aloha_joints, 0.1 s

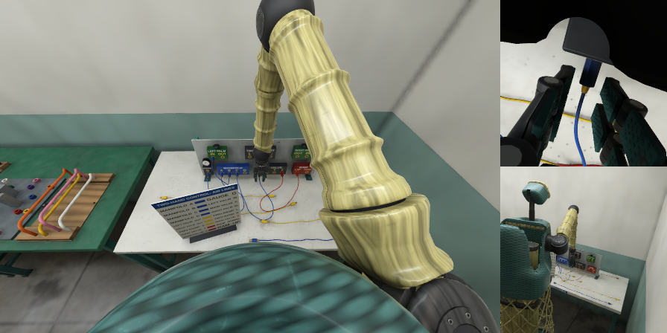R joints 121 -1 -2 113 44 1 -28, 672 -239 114, 15 -4 -99, -27 -96 0, 30. Torso joints 828. Base. Head -16 49. Camera 125 -23 873, 63 -18 -75, -28 -96 0
[2.112, -0.015, -0.027, 1.973, 0.766, 0.015, -0.495, 0.27, 0.828, 0.000, 0.000, 0.000, -0.283, 0.853]

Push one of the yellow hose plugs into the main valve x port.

[2.122, -0.016, -0.026, 1.984, 0.765, 0.014, -0.494, 0.27, 0.828, 0.000, 0.000, 0.000, -0.283, 0.853]
